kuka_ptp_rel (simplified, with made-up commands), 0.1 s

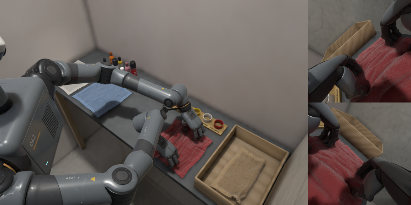R joints 74 11 -84 70 -137 93 -62, 519 77 18, 1 -1 -100, 77 -64 1, 38, tips 17 20 123, 26 75 125, 6 74 124, -15 74 121. L joints 37 47 -43 84 73 -50 -23, 640 196 18, 1 -1 -100, -64 77 -1, 39, tips 17 -21 123, 26 -76 124, 6 -76 124, -15 -74 121. Torso joints 666. Base. Camera 465 -453 933, 1 69 -72, 100 -6 -4

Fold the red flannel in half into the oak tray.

R: PTP_REL {A1 0.05, A2 0.00, A3 0.03, A4 0.06, A5 0.04, A6 0.06, A7 0.02}
R: GRIP(33.3)
R: SET_thumb({thumb_x 0.6, thumb_y 11.4, thumb_z -1.8})
R: SET_index({index_x -0.9, index_y -6.9, index_z -0.9})
R: SET_middle({middle_x 0.0, middle_y -3.9, middle_z -0.5})
R: SET_ring({ring_x 0.0, ring_y -2.5, ring_z 0.0})
L: GRIP(39.7)
L: SET_thumb({thumb_x 0.9, thumb_y -12.1, thumb_z -1.2})
L: SET_index({index_x -0.6, index_y 6.3, index_z -0.8})
L: SET_middle({middle_x 0.0, middle_y 2.0, middle_z -0.5})
L: SET_ring({ring_x -0.1, ring_y 1.5, ring_z 0.0})
